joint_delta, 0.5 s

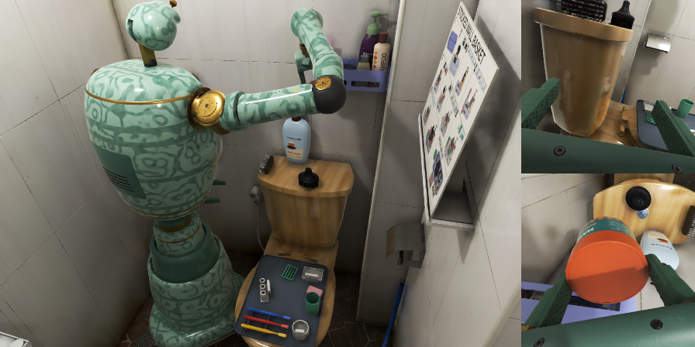R joints 141 74 -105 116 145 -128 57, 415 -383 736, 23 -10 -97, -48 85 -20, 82. L joints -11 3 -16 64 141 -70 54, 262 4 237, 46 -89 0, -89 -46 -1, 106. Torso joints 325. Base. Camera -608 -885 1228, 64 49 -60, 56 -83 -7

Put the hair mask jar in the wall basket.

R603434476298569464790490
